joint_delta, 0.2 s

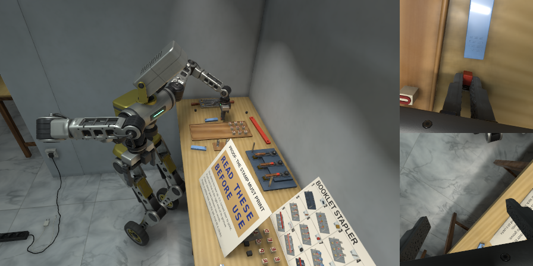R joints 3 124 20 112 130 -96 29, 317 -340 328, 0 0 -100, 0 100 0, 110. L joints 76 114 -100 108 89 -67 35, 211 548 21, 0 0 -100, -65 76 0, 12. Torso joints 368. Base. Camera 804 -753 1009, -40 67 -63, 84 54 4

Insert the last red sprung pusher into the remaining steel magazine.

L500500500500500500500496 B500500500
